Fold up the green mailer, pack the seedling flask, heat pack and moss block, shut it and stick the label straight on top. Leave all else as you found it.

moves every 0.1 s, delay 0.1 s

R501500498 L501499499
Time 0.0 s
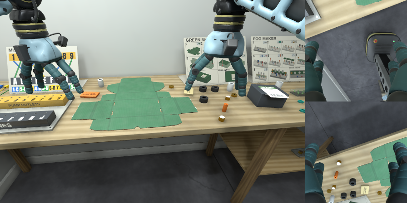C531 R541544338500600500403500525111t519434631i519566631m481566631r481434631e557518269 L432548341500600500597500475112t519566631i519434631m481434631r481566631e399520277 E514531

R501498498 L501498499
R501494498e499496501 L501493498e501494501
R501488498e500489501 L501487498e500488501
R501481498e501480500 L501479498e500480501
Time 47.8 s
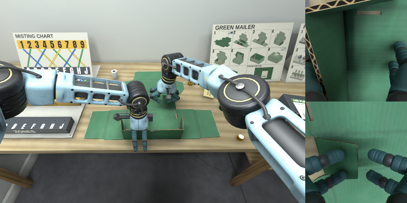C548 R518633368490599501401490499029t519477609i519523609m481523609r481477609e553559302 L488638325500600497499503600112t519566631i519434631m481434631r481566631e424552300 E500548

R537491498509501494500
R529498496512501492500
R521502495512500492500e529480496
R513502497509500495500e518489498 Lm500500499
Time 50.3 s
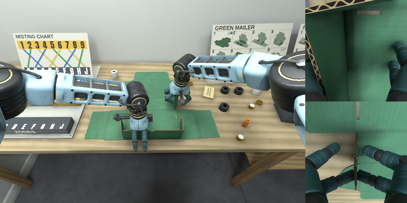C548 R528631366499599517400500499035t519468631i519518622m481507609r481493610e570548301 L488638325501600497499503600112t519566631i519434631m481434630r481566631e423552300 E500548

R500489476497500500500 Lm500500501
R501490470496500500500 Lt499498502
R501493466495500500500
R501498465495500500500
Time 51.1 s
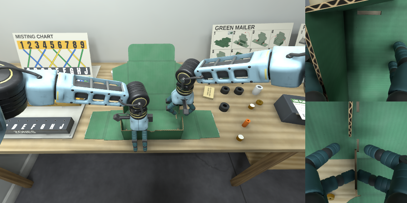C548 R528630345499600509400500499035t519468631i519519623m481507610r481493610e580540297 L488638325500600497499503600112t518566632i519434631m481434631r481566631e423552300 E500548

R500517476496500500500 Lr500498501
R500513484 Lm500500499
R500508490
R500504495
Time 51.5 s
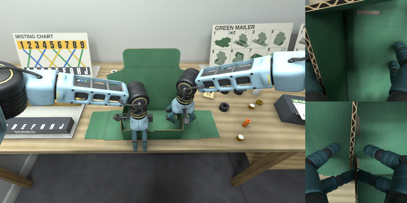C548 R528634340499600506400499499035t519468631i519519623m481507610r481493610e581540297 L488638325500600497499503600112t519566631i519434631m481434631r481566631e423552300 E500548

Lt500498501
hold
hold
Rt500513501i500495502 Lr500499502
Rt500510503 Lm500500501
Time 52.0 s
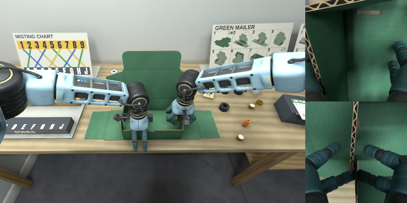C548 R528634340499600506400499499033t519469631i519519623m481507610r481493610e581540297 L488638325500600497499503600112t519566631i519434631m481434630r481566631e423552300 E500548

Rt500511502i500495502
Rt500513500i500495502 Lr500498501
R500501499t500514498i500494501
Ri500494500
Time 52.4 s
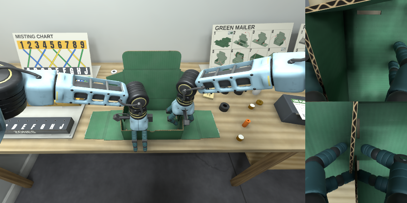C548 R528634340499600506400499499014t519483633i519513626m481507610r481493610e581540297 L488638325501600497499503600112t519566631i519434631m481434631r481566632e423552300 E500548

Ri500492499 Lt499498501
hold
hold
Ri500491497 Lr500498500
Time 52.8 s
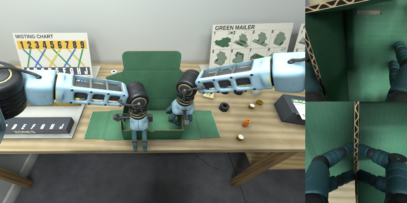C548 R528634340499600506400499499000t519491631i519507626m481507610r481493610e581540297 L488638325501600497499503600112t519566631i519434631m481434631r481566631e423552300 E500548

Rt500503500
Rt500505499
Rt499507498i500494498 Lm500501500
Rt499509496 Lm500501499r500498501
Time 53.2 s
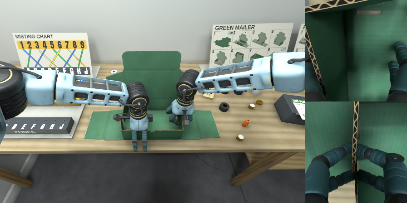C548 R528634340499600506400500499000t519490632i519505626m481507610r481493610e581540297 L488638325500600497499503600112t519566631i519434631m481434631r481566631e423552300 E500548

Rt499510495i500494497
Rt500511494
Lm500499500
hold
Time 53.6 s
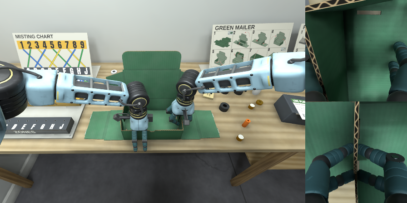C548 R528634340500600506400500499000t518492631i519507627m481507610r481493610e581540297 L488638325500600497499503600112t519566631i519434631m481435631r481566631e423552300 E500548

hold
L499505499t500489500m500509501r500488500
L499498499t500488500m500501500r500487500
L499484499t500487500r500487500
L498468497t500486501r500486501
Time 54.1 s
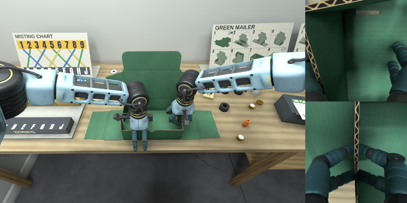C548 R528634339499600506400500499000t518493630i519507627m481507609r481493610e581540296 L488637324500600495499505600107t519557631i519434631m481437631r481557631e423552299 E500548

L499452497t500487500m500498500r500487500e493477496
L498447498498499500500t500487493r500487494e493474495
L496452499498495500500t500489489r500488489
L492462499498491499500t500491499i500519503m500520503r500486501
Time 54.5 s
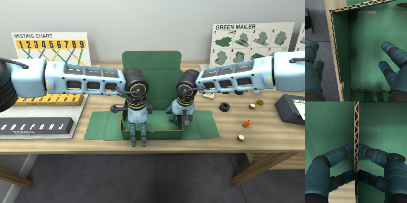C548 R528634339499600506400500499000t518493630i519507626m481507610r481493610e581540296 L487620324501600493498507600091t519541626i519434631m481435631r481542627e420543297 E500548

R500500498 L487477499497485498500t500502502i500505500m500505500r500499499
R500500497 L483488499497481498500t500500496i500510499m500510499r500499495
R500500495 L480496497497478498500t500500493i500506498m500506498r500501493
R500501494 L480499495497477498500i500509499m500509499r500500494
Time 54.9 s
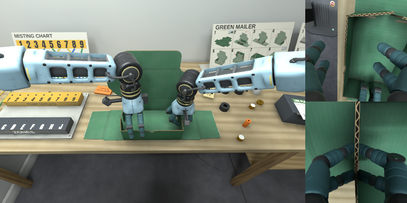C548 R528634338499600506400500499000t518493630i519507626m481507610r481493610e581539295 L482614324505599490478511597077t519539622i519445632m481446632r481538623e414541294 E500548

R500500491 L480500493497476497500i500511500m500511498
R500500489 L480500491497476497500i500511493m500511491
R500500488 L480499490497477497500i500511489m500509491
R500500487 L480499489497477497500t500492499i500513501m500513502r500489498
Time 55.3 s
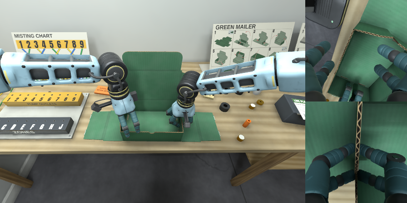C548 R528634336500600506400500499000t518493630i519507626m481507610r481493610e582538295 L477614322510599489456514588066t519538620i519456629m481458628r481538620e405541290 E500548

R500500486e505503499 L480500488497477497500t500500501i500499500m500499501r500500499
R500500485e508504498 L480500487497477498500t500501500i500501495m500501495r500501500
R500500484 L481500486497477498500
R501500483 L481499485497477498500t500502500
